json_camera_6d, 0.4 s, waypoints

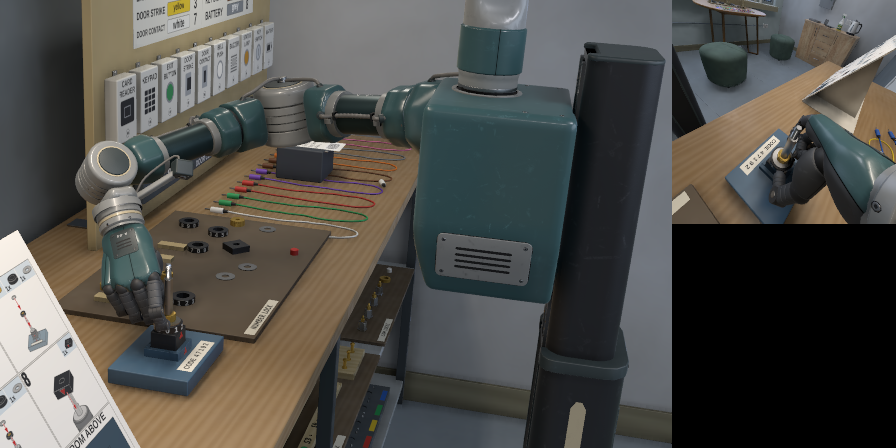R -222 131 1244, 32 88 34, 13 31 -94, 29, tips 15 16 108, 16 77 108, 7 44 72, -10 41 63, -21 39 56. Base. Camera 605, 6 -94 -32
{"arm": {"position": [-0.222, 0.131, 1.244], "rotation": [0.937, -0.349, 0.018, 0.134, 0.312, -0.941], "gripper": 0.029, "thumb": [0.015, 0.016, 0.108], "index": [0.016, 0.077, 0.108], "middle": [0.007, 0.044, 0.072], "ring": [-0.010, 0.041, 0.063], "little": [-0.021, 0.039, 0.056]}, "base": [0.000, 0.000, 0.000]}

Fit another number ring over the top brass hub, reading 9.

{"arm": {"position": [-0.222, 0.128, 1.243], "rotation": [0.937, -0.349, 0.018, 0.134, 0.311, -0.941], "gripper": 0.030, "thumb": [0.015, 0.016, 0.108], "index": [0.016, 0.078, 0.107], "middle": [0.007, 0.044, 0.073], "ring": [-0.010, 0.040, 0.065], "little": [-0.020, 0.039, 0.058]}, "base": [0.000, 0.000, 0.000]}
